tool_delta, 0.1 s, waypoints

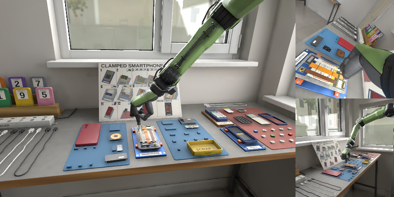R -27 315 630, -6 100 0, -100 -6 -8, 0, tips 29 50 85, 17 50 125, 6 43 77, -10 40 72. Base. Camera 375, 1 32 95, 100 -2 0

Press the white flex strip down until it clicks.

R501501499500500500500t494495498i500499500m500500497r500500495 B500500500
